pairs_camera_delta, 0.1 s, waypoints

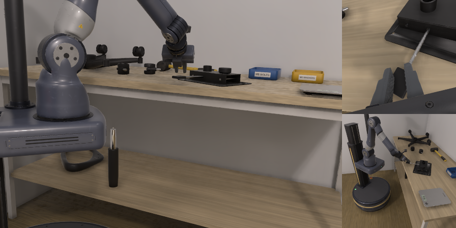R 37 -171 1253, 11 45 89, 99 6 -15, 20. Camera 956, 3 -98 -21

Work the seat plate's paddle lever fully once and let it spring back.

position x=+0 y=-19 z=-9 rotation rx=-0.5 ry=+0.0 rz=-0.1 grip=+31
